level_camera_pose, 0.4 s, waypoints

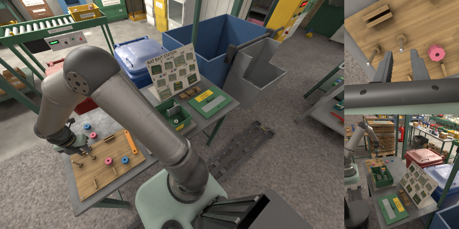R -432 618 231, 0 100 0, 96 0 27, 28. Base. Camera 722, 0 80 59, 100 0 0
R392654308500600500596500527028 B500500500

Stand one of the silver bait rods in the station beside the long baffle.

R392665308
